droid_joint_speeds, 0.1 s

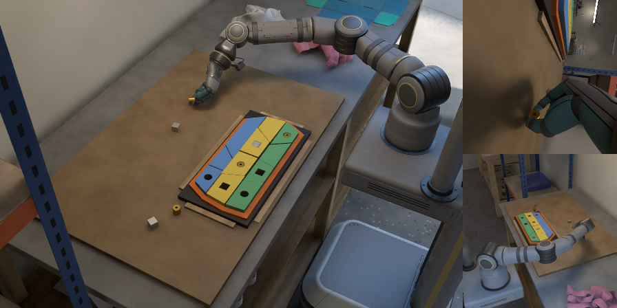R joints 32 83 82 63 -31 54 -123, 631 176 870, 59 35 -73, -51 86 0, 6, tips 13 26 104, 13 51 105, 6 37 58. Torso joints 481. Base. Camera -33 1183 1798, 34 -64 -69, -88 -48 1

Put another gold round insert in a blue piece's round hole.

[-0.01, -0.22, 0.09, -0.05, 0.08, 0.15, 0.15, 1.00, 0.000, 0.000, 0.000, 0.000, 0.000, 0.000, 0.000, 0.000, 0.000, 0.000, 0.000, 0.000, 0.00]
